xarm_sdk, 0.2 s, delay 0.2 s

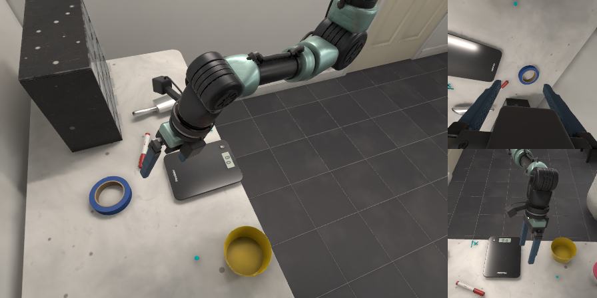R 295 305 264, 37 14 -92, 41 86 29, 80. Camera 94 522 721, 19 -54 -82, -91 -41 6
arm.set_servo_cartesian([294.6, 305.1, 264.3, 162.4, 15.1, 149.9])
arm.set_gripper_position(850)

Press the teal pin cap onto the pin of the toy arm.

arm.set_servo_cartesian([260.7, 327.6, 207.8, 157.9, -2.6, 125.6])
